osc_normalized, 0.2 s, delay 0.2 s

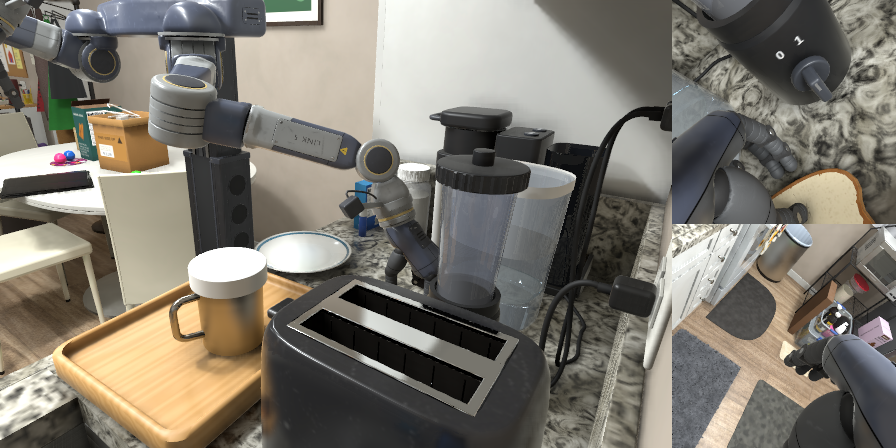R 423 64 303, 0 0 -100, 100 0 0, 96, tips 15 -12 123, 21 106 124, 4 106 125, -13 107 122, -28 104 102. L 114 745 17, 0 -17 -99, 3 -99 17, 29, tips 15 -25 125, 23 -68 125, 7 -69 125, -10 -40 66, -21 -39 60. Camera 677 1014 400, -75 -55 -37, -60 80 2

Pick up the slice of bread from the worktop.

[0.000, 0.002, 0.000, 0.000, 0.000, 0.000, -1.00, 0.000, 0.000, 0.000, 0.000, 0.000, 0.000, 0.000, 0.000, 0.000, 0.000, 0.000, 0.000, 0.000, 0.000, 0.000, 0.005, -0.023, 0.012, 0.030, -0.007, 0.002, 0.36, 0.000, 0.000, 0.000, 0.000, 0.000, 0.000, 0.000, 0.000, 0.000, 0.000, 0.000, 0.000, 0.000, 0.000, 0.000]
